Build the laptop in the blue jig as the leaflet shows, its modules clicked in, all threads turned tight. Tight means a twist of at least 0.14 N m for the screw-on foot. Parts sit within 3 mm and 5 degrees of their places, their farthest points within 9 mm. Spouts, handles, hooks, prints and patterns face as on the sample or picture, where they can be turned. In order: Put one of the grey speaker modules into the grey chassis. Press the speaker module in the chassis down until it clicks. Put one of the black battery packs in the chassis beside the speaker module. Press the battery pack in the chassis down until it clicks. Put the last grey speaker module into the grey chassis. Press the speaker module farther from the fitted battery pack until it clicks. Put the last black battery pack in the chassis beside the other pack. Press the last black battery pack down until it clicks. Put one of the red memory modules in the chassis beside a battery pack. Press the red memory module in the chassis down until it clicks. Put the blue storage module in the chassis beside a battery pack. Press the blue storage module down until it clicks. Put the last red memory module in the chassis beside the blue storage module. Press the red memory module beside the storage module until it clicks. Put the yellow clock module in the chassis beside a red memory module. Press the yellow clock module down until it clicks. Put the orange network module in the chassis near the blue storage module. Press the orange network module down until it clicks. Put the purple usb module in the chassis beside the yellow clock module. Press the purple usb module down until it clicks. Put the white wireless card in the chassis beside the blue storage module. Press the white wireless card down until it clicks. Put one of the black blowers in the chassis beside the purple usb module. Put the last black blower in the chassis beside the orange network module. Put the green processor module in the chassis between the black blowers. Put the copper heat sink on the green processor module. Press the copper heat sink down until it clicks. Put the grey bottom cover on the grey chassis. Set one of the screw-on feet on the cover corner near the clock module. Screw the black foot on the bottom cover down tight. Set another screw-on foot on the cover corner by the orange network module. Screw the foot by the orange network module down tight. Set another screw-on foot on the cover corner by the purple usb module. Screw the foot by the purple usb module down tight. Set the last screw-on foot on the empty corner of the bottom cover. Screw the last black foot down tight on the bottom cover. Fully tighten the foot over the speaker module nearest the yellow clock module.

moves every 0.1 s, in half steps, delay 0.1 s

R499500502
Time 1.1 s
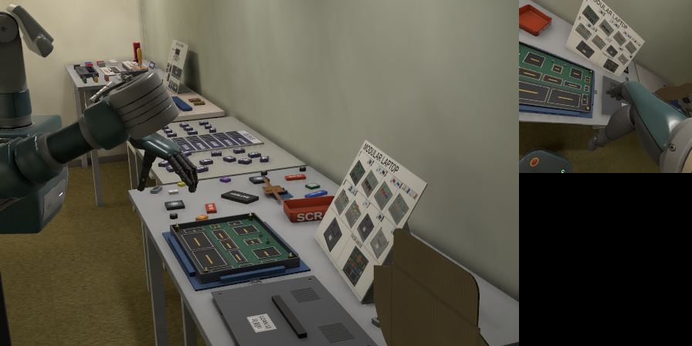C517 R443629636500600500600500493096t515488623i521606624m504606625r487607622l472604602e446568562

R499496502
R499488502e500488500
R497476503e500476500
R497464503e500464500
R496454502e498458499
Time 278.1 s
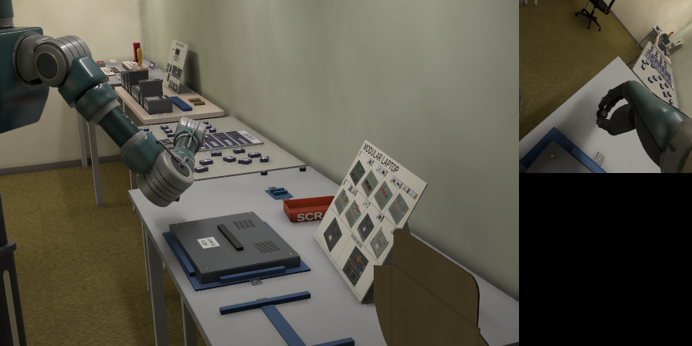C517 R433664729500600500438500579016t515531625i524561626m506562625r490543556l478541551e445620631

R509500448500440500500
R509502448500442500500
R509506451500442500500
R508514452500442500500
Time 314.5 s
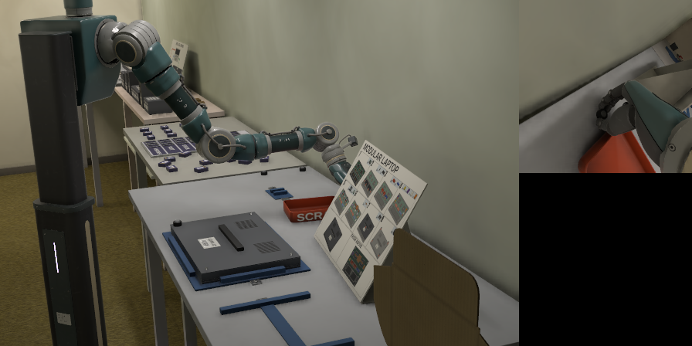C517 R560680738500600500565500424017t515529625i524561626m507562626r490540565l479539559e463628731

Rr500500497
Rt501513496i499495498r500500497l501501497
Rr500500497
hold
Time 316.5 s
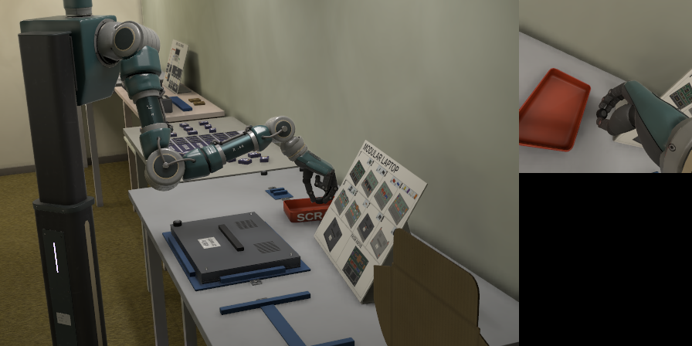C517 R530664717500600499600500510016t515530625i524562625m506561626r490542556l478542551e429631684

R434498419503444500500
R448498409501446498500
R459498401500448500500
R481498392502454501500
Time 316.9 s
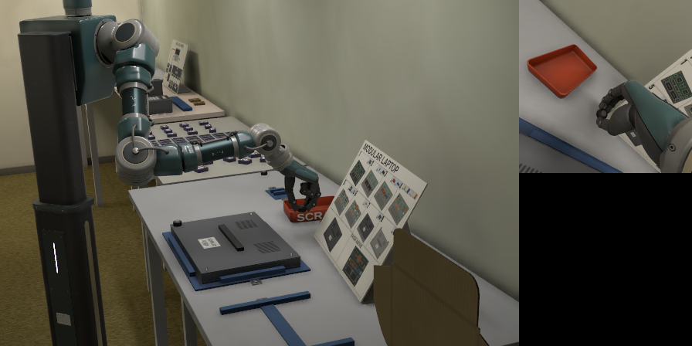C517 R519664699500600499589500546016t515530625i524562625m506561626r490542556l478542551e419617663

R500498389502462501500
R512498389500464500500
R514498393500462500500
R508498398500456500500
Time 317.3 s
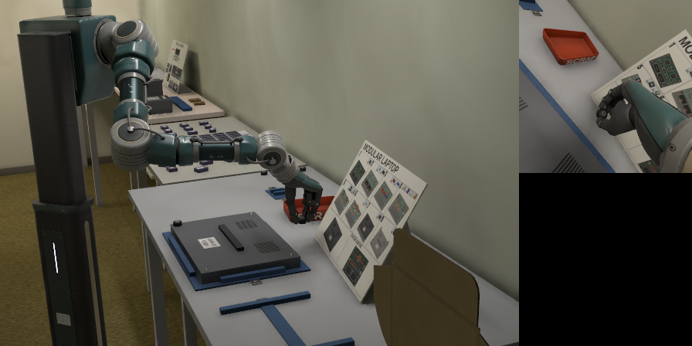C517 R521664676500600499573501568016t515530625i524562625m506561626r490542556l478542551e423606655

R498498403500448500500
R491500416501442498500
R487502427501442498500
R482508437500444500500
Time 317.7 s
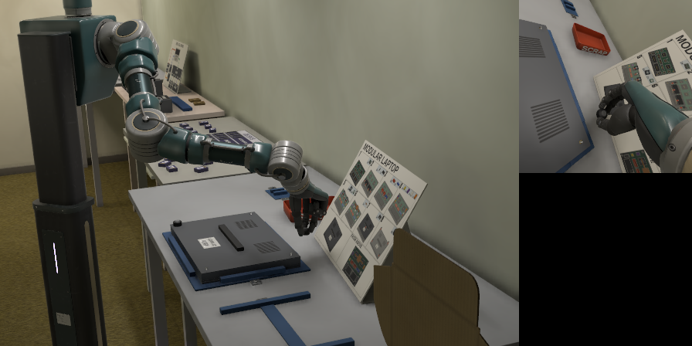C517 R520665658500600501543499590016t515530625i524562625m506561626r490542556l478542551e434601654

R483514445498450499500
R488518464498464499500
R491518482499480502500
R494510498499492502500
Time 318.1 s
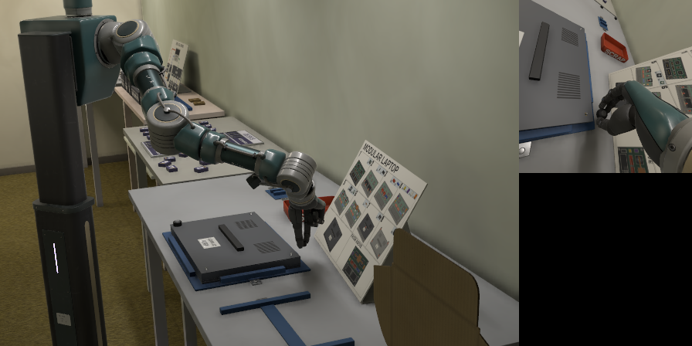C517 R518668649500600501518499598016t515530625i524562625m506561626r490542556l478542551e445598655

R496504502
Rt499512497m500493497r500501500
hold
hold
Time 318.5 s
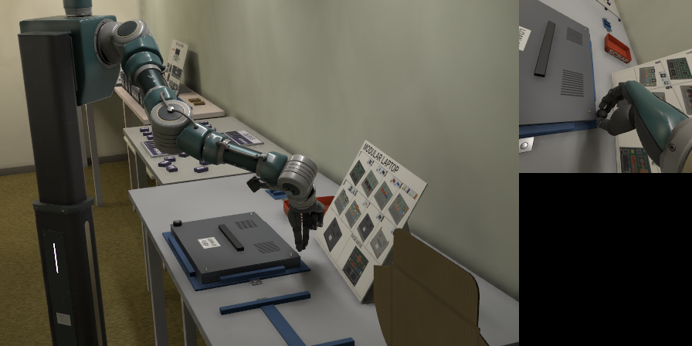C517 R518669649500600500518500598016t515530625i524561625m506561626r490543556l478542551e445598656

hold
hold
R501498506
hold
hold
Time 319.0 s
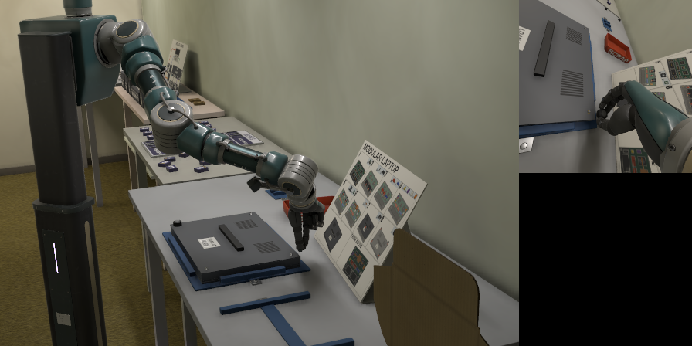C517 R518669649500600500518500598016t514530625i524561625m506561626r490543556l478542551e445598656

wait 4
R483504505
R471510505
R466510504
R473506504
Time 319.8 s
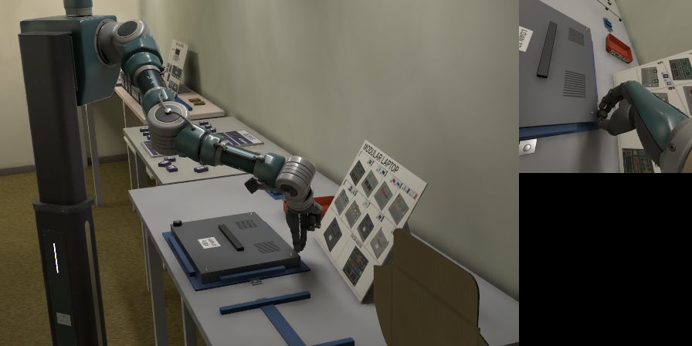C517 R515670649500600500518500598016t514530625i524561625m506561626r490543556l478542551e441600655

R486504504
hold
hold
hold
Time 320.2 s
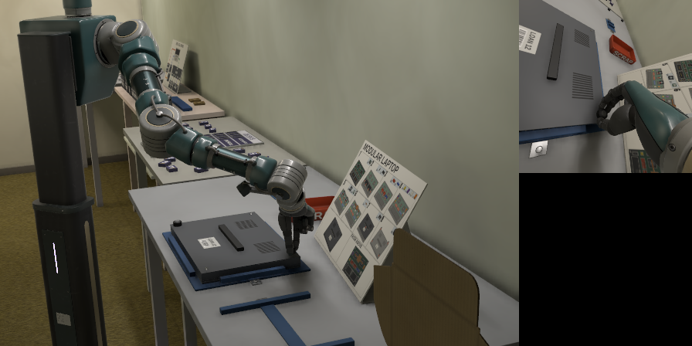C517 R512671649500600500518500598016t514530625i524561625m506561626r490543556l478542551e439600654

hold
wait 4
R496500505
R496502505
R496504505
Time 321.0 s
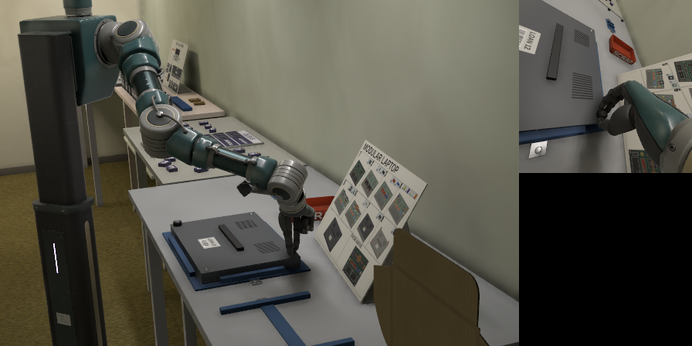C517 R512671649500600500518500598016t514530625i524561625m506561626r490543556l478542551e439601654

R499504504
R499504504t501512497
R499502504
hold
hold
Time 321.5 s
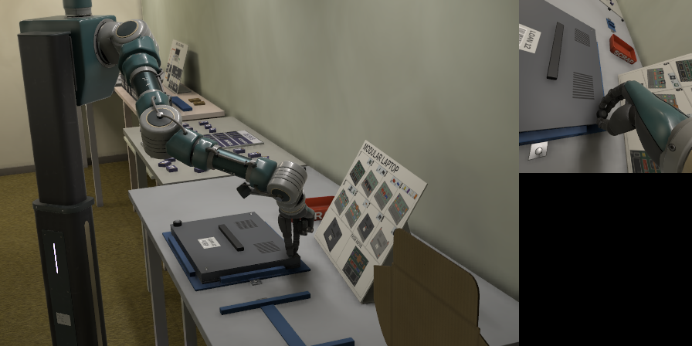C517 R512672649500600500518500598017t515529625i523561625m506561626r490543556l478542551e439601655

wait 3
Rt501506499i499498500m500496499
R499498502t500501500i500499500m500499500
Rt500499500i500501500m500501500
R499498502t500499500i500502500m500502500
Rt500498500i500503500m500502500
Rt500497500i500503500m500503500
Rt500497500i500503500m500503500
Rt500499500i500501500m500503500r500498503l500498502
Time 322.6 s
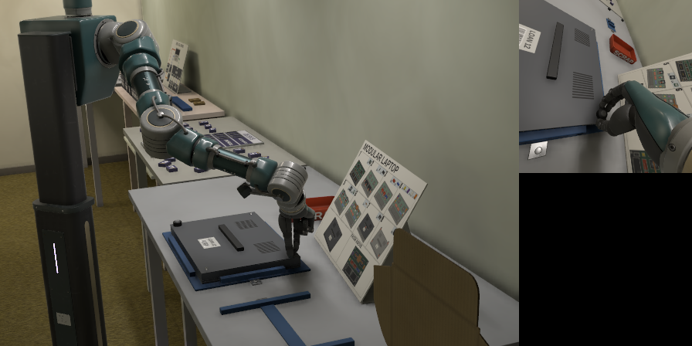C517 R512672649500600500518500598023t515526625i524565625m506564626r490543556l478542551e439601655

Rt500501499i500501500m500502499r500497504l501498503
R499498504t500499499i500503500m500503499r500498506l501498506
R499500507503500500500
R492502517504500498500t500499500r500500503l500499503
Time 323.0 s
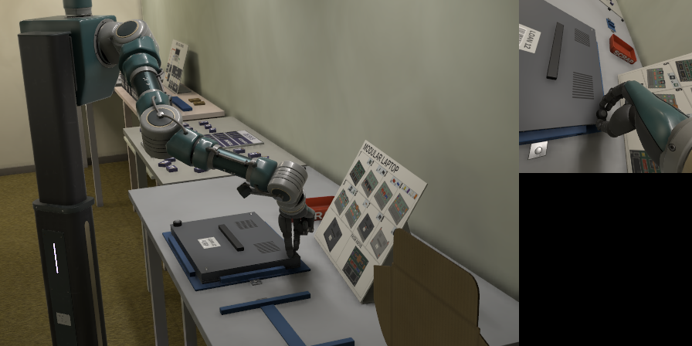C517 R512672649500600500518500598027t515526624i524567625m506567625r490540561l479539556e439601655

R478502531504500498500r500500502l500500502
R478500544503500500500r500500502l500500502
R499498553t501504499r500500502
R529498544t501505499r500500502
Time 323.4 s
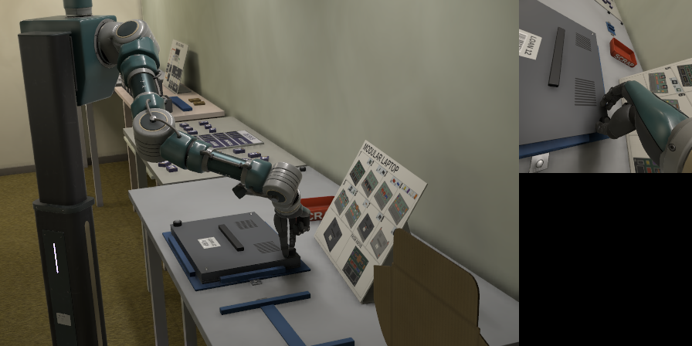C517 R509673655500600503518497598032t515521625i524569625m506569625r490540564l479539559e434604655

R549500519l500500501
R548500488t497502499
R530500463t496499500
R497498456
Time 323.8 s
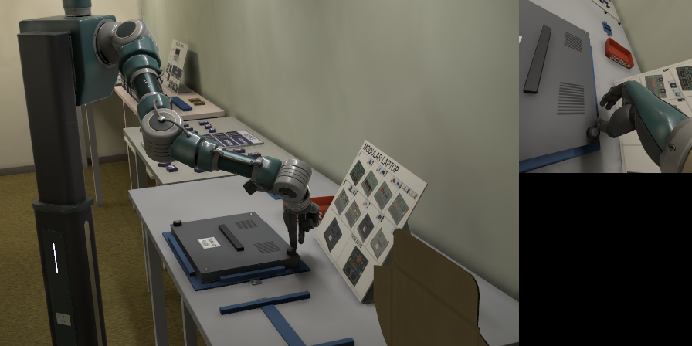C517 R518673657500600503518497598026t516527624i524569625m506569625r490540566l478539560e444602658

R466496465t499498501
R450498488t500498501
R449498515t503498501
R467498540t504500500
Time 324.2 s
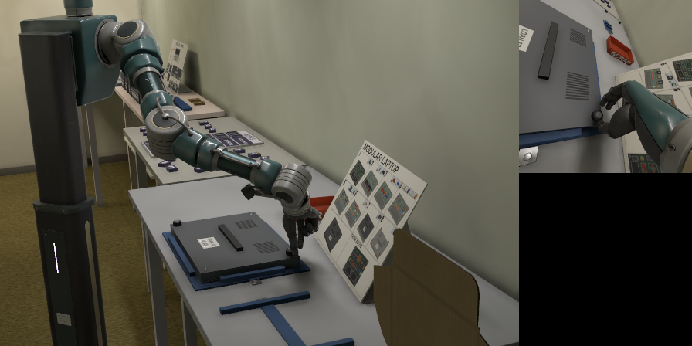C517 R512673651500600503518497598030t512524625i524569625m506569625r490540566l478539560e437602655

R499498553t504503499
R529500544t503505499
R552500521t500506499
R549500491t496504499
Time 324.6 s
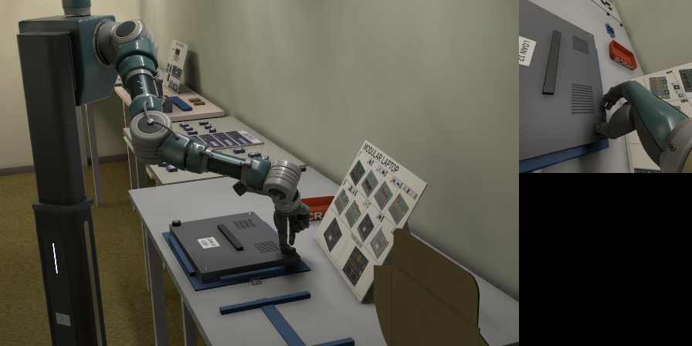C517 R512672659500600503518497598029t522525624i524569625m506569625r490540566l478539560e437604656

R533500462t493500500
R499500453t494497501
R469498462t497496501
R450496488t499497501
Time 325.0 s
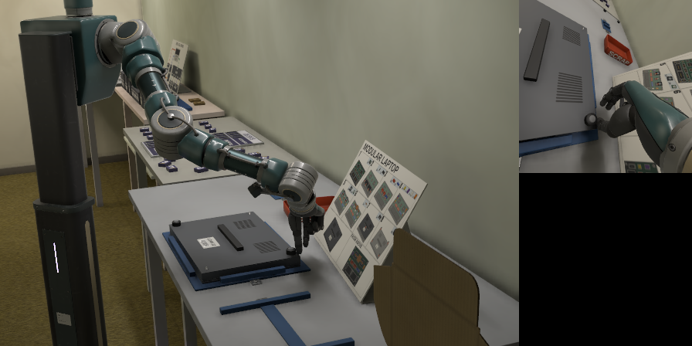C517 R517673652500600503518497598026t514528624i524569625m506569625r490540566l478539560e443602657

R449498518t500497500
R470498540t501499500e457506493
R500498551t502500500
R530498542t501502500
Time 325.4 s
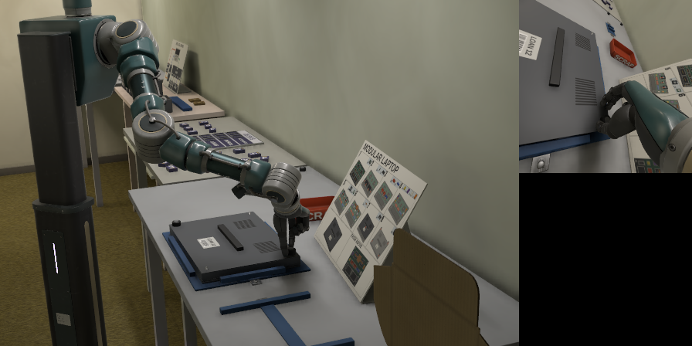C517 R509673655500600503518497598031t515522625i524569625m506569625r490540566l478539560e434603655

R551500520
R552500490t495503499
R535500464t492499500
R498500455t496498500
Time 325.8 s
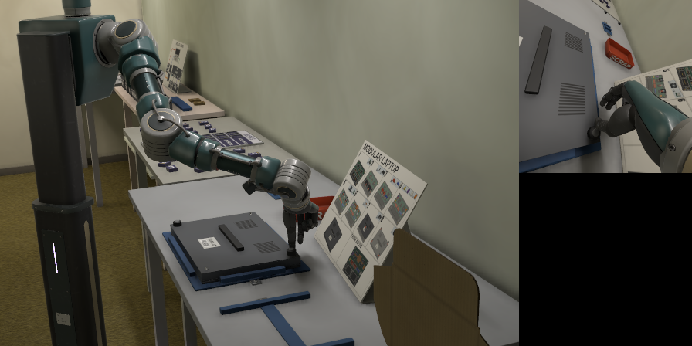C517 R517673657500600503518497598026t516527624i524569625m506569625r490540566l478539560e444602658

R466496462
R449496487t499498500
R449498518t502498501
R469498542t504500500
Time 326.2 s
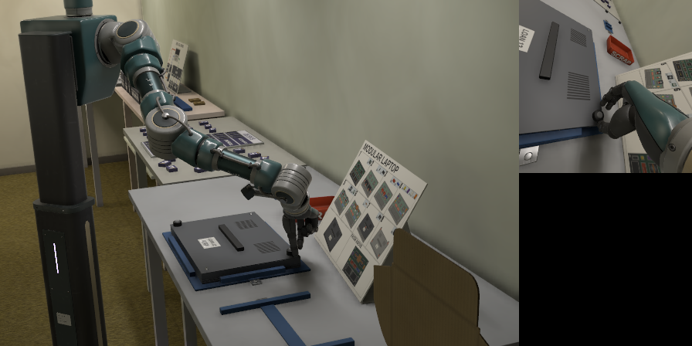C517 R512673651500600503518497598030t511523624i524569625m506569625r490540566l478539560e437602655

R500498554t504502500
R530498542t503504500
R549500519
R548502488t498503500
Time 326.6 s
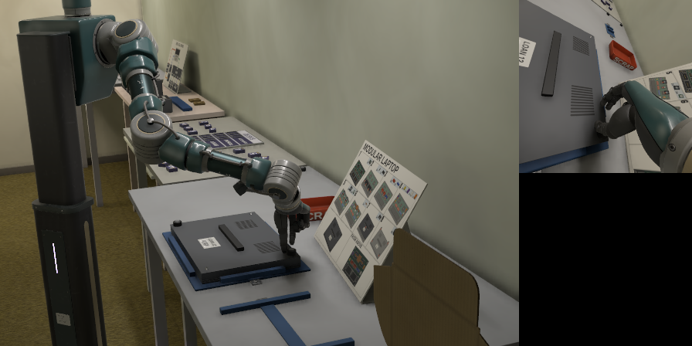C517 R512672659500600503518497598028t518525625i524569625m506569625r490540566l478539560e438604656

R530502463t496500500
R498498455t497498500
R466498462
R449498487t499497500
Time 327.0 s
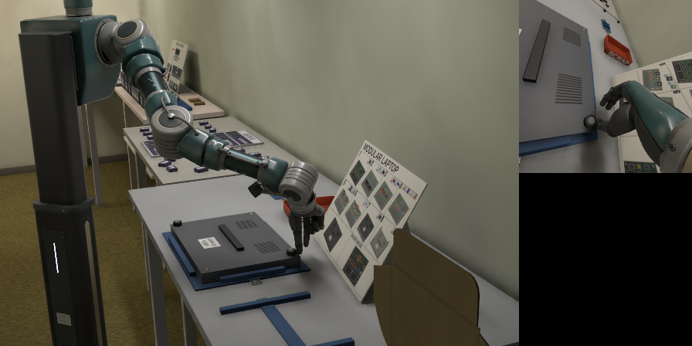C517 R517673652500600503518497598026t514527624i524569625m506569625r490540566l478539560e443602657

R448498517
R466498542t504500500
R497498554
R529498544t502503500
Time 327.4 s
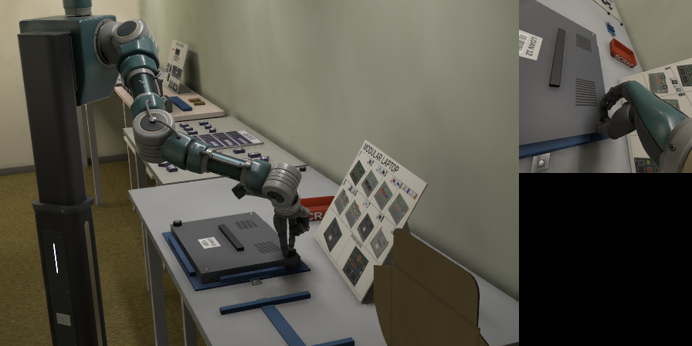C517 R509673655500600503518497598031t515522625i524569625m506569625r490540566l478539560e433604655

R550500517t501503500
R548500488t498502500
R530500463
R497498456t497498500
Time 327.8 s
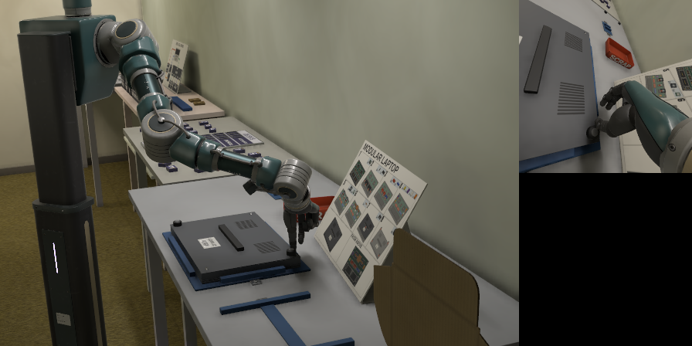C517 R517673657500600503518497598026t517527624i524569625m506569625r490540566l478539560e444603658

R466498462
R449498487t499497500e461498484
R448498517e446504484
R467498540t504500500
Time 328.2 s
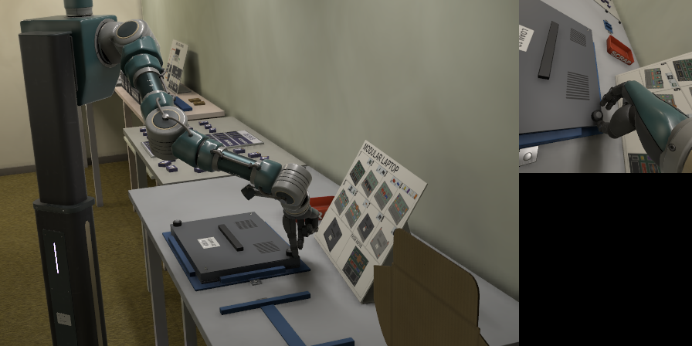C517 R512673651500600503518497598030t512524624i524569625m506569625r490540566l478539560e437602655

R499498553
R530498545t502505499
R551500523t500506499
R550500492t496505499
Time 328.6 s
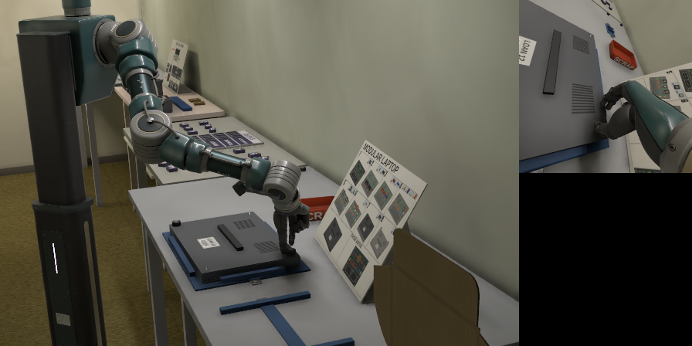C517 R511673659500600503518497598030t522524624i524569625m506569625r490540566l478539560e437604656

R535498464t492500500
R501498454t495498501
R468496464
R450498488t500498501
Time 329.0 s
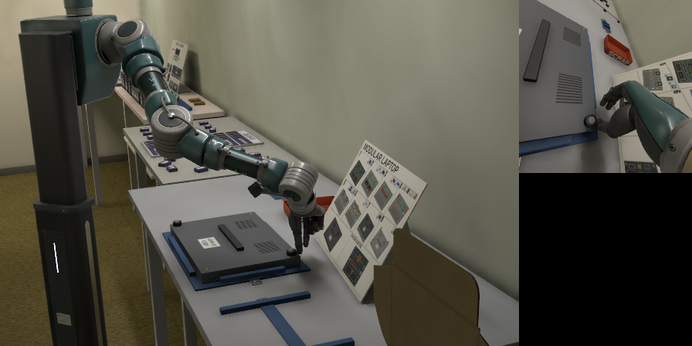C517 R517673652500600503518497598027t514527624i524569625m506569625r490540566l478539560e443601657

R448498517
R469498542t505500500
R499498553t504503499
R530498542t502503499
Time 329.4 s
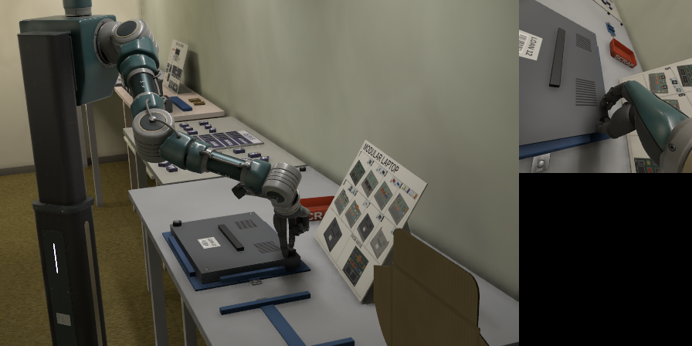C517 R509672655500600503518497598030t515523625i524569625m506569625r490540566l478539560e434604655

R547500518
R547500489
R527500463t497499500
R496498453t498498501
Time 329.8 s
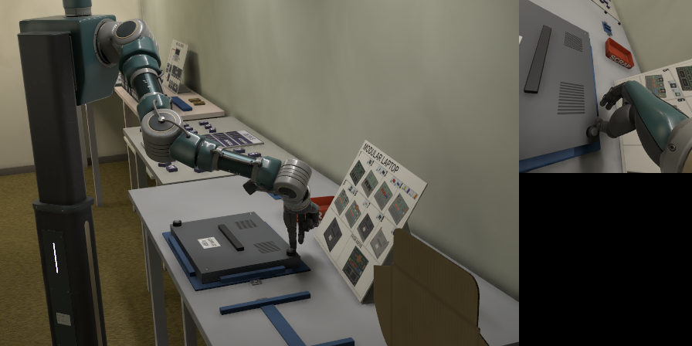C517 R517673657500600503518497598026t517527624i524569625m506569625r490540566l478539560e444602658

R466496460498500499500t498497501
R457496473
R470496489
Rt501500500
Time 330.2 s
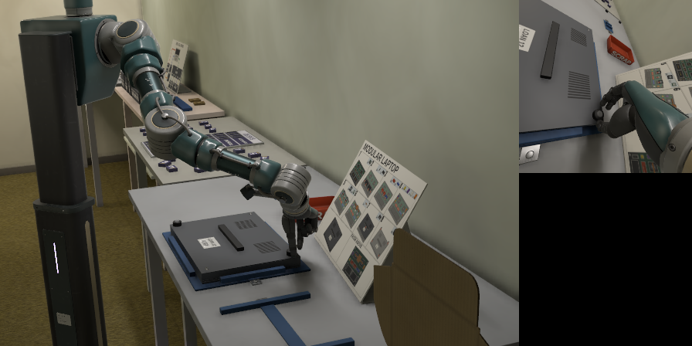C517 R512672649501600503518497598029t514525625i524569625m506569625r490540566l478539560e440602655

hold
hold
hold
hold
